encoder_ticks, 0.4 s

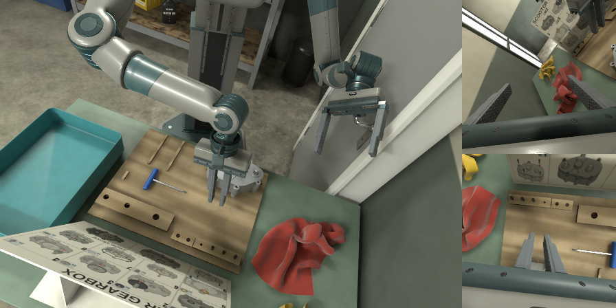R joints 67 14 -81 80 -126 81 89, 709 -9 101, 27 3 -96, -37 -92 -13, 21. L joints 8 27 4 128 38 -63 132, 643 289 268, 88 -32 -36, -48 -55 -68, 128. Torso joints 814. Base. Camera 1041 -102 757, -58 17 -79, 4 98 18
2812,2203,1126,2958,610,2967,3059,21,2136,2354,2091,3506,2479,1326,3547,128,814,0,0,2048

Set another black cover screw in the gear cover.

2837,2243,1068,2861,641,2655,2461,21,2136,2354,2091,3506,2479,1326,3547,128,814,0,0,2048
